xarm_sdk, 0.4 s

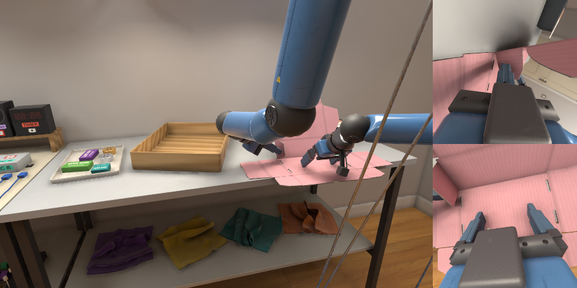R 417 0 761, 69 0 -72, 0 -100 0, 94. L 484 124 787, 13 -83 -55, 8 -54 84, 0. Base. Camera -321 458 1121, 93 -13 -34, -15 -99 -3
right.set_servo_cartesian([417.4, 0.1, 760.9, -180.0, -43.9, -0.3])
right.set_gripper_position(848)
left.set_servo_cartesian([483.6, 124.3, 786.8, 123.4, -0.2, 8.7])
left.set_gripper_position(0)
base.move(0.0, 0.0, 0.0)

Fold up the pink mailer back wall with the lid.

right.set_servo_cartesian([417.5, -2.1, 747.8, -179.9, -42.5, -0.4])
right.set_gripper_position(850)
left.set_servo_cartesian([497.3, 79.7, 780.5, 138.6, 0.1, 16.4])
left.set_gripper_position(4)
base.move(0.1, 0.0, 0.0)
